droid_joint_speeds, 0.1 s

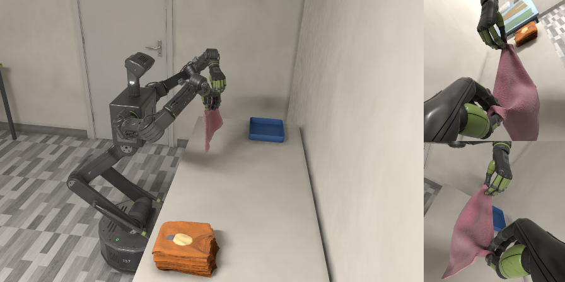R joints 117 47 -76 92 125 -76 -15, 441 -121 1137, 7 16 -98, 33 93 18, 0, tips 18 43 123, 22 58 126, 5 56 124, -12 52 122, -28 54 109. L joints 113 47 -71 95 118 -77 -6, 439 117 1130, 7 -15 -99, -42 89 -17, 0, tips 15 -43 122, 22 -58 125, 4 -57 126, -12 -53 122, -27 -54 109. Torso joints 286. Base. Camera 655 -1739 1827, -10 88 -47, 99 14 4

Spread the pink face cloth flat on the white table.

[-0.03, 0.12, 0.02, 0.25, -0.02, 0.08, 0.11, 1.00, 0.000, 0.000, 0.000, 0.000, 0.000, 0.000, 0.000, 0.000, 0.000, 0.000, 0.000, 0.000, 0.000, 0.000, 0.000, 0.03, 0.19, -0.08, 0.48, -0.24, 0.15, 0.56, 1.00, 0.000, 0.000, 0.000, 0.000, 0.000, 0.000, 0.000, 0.000, 0.000, 0.000, 0.000, 0.000, 0.000, 0.000, 0.000, 0.000, 0.000, 0.000, 0.00]
